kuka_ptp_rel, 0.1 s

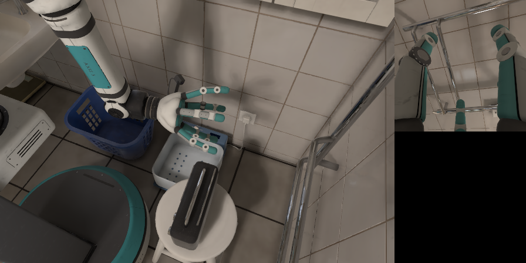R joints 50 36 137 29 -79 64, 318 -500 844, 19 -98 -7, -90 -20 39, 134, tips 0 -66 155, 75 -23 151, 46 64 151, -46 65 151, -76 -23 151. Torso joints 527. Camera -61 -602 1376, 51 21 -83, 38 -93 0

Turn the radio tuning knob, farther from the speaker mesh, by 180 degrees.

GRIP(33.3)
SET_thumb({thumb_x 0.0, thumb_y 21.6, thumb_z -10.8})
SET_index({index_x -11.0, index_y 4.0, index_z -0.8})
SET_middle({middle_x -7.2, middle_y -10.0, middle_z -0.8})
SET_ring({ring_x 7.4, ring_y -9.2, ring_z -0.8})
SET_little({little_x 10.9, little_y 4.6, little_z -0.8})
